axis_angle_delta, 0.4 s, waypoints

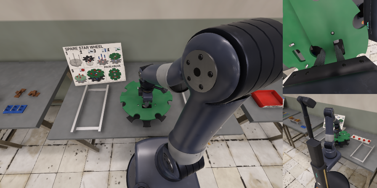R 361 102 171, 0 0 -100, -100 2 0, 33. Base. Head -3 54. Camera 13 150 734, 58 -3 -81, -5 -100 0

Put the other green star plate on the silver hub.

position: -0.1 0.0 -1.2; rotation: 0.03 1.00 0.03 0.1; gripper: 0.0
